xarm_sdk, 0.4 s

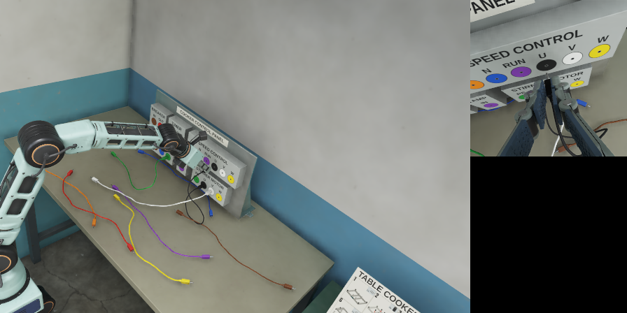R 705 -119 207, 71 -1 -70, 0 -100 1, 10. Base. Camera -176 -845 1072, 68 47 -57, 66 -72 20
arm.set_servo_cartesian([704.9, -118.8, 207.3, 179.4, -45.2, 0.2])
arm.set_gripper_position(63)
base.move(0.0, 0.0, 0.0)

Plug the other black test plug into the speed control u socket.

arm.set_servo_cartesian([712.6, -121.4, 207.5, 179.5, -45.2, 0.2])
arm.set_gripper_position(2)
base.move(0.2, 0.0, 0.0)
